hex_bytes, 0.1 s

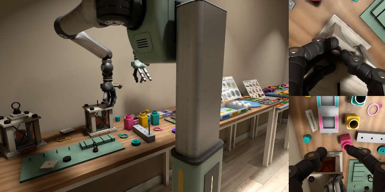R -41 102 1161, 0 100 -1, 61 -1 -79, 29, tips 0 -24 145, 23 102 129, 0 23 146, -23 101 131. L -234 239 1025, -1 100 0, -32 0 -95, 18, tips 0 14 143, 23 -7 143, 0 -22 147, -23 -7 143. Base. Camera 426, 0 18 98, 100 2 0

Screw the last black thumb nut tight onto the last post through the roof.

800800800800800800C388008008008008008008008008008008008007FA7FD8038017FBACBF9880081880A8007F28038007E38078007ED807800800800
